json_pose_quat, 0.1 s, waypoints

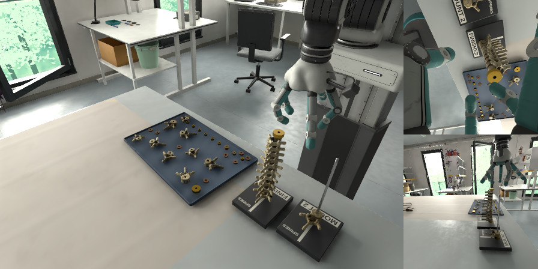R 522 156 285, 0 0 -100, 49 -87 0, 64, tips 0 -48 146, 113 -37 129, 22 30 140, -20 28 136, -113 -37 129. Base. Camera 1010 463 626, -45 -68 -59, -83 56 -2
{"arm": {"position": [0.522, 0.156, 0.285], "rotation": [0.001, 0.968, 0.252, -0.001], "gripper": 0.064, "thumb": [0.000, -0.048, 0.146], "index": [0.113, -0.037, 0.129], "middle": [0.022, 0.030, 0.140], "ring": [-0.020, 0.028, 0.136], "little": [-0.113, -0.037, 0.129]}, "base": [0.000, 0.000, 0.000]}

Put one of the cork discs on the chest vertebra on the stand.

{"arm": {"position": [0.521, 0.130, 0.285], "rotation": [0.001, 0.946, 0.323, -0.001], "gripper": 0.045, "thumb": [0.000, -0.036, 0.138], "middle": [0.016, 0.022, 0.133], "ring": [-0.014, 0.019, 0.133]}}
